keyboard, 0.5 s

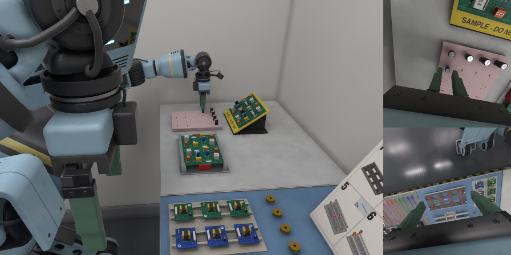R -99 223 250, 0 100 0, -10 0 100, 110. L 54 516 1205, 1 100 0, 9 0 -100, 23. Base. Camera 570, 0 47 88, 100 -1 0

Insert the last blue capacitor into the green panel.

L> d1 f15 s1
